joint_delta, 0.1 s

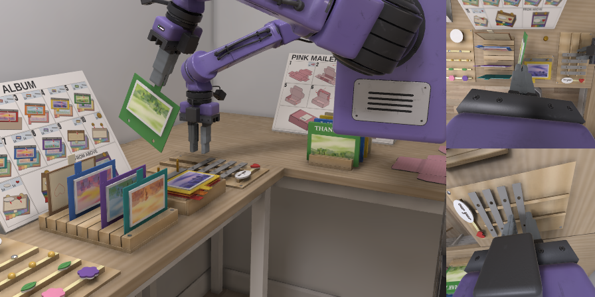R joints 93 46 66 88 -64 -80 -21, 545 -255 36, 0 1 -100, 100 -9 0, 24. L joints 115 29 78 110 -67 -92 -86, 503 36 259, 43 -3 -90, -24 -97 -8, 1. Torso joints 806. Base. Camera -8 974 400, 35 -90 -26, -93 -37 1

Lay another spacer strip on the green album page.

R497506499496496503490500 L496450489591326490427499 B500500500
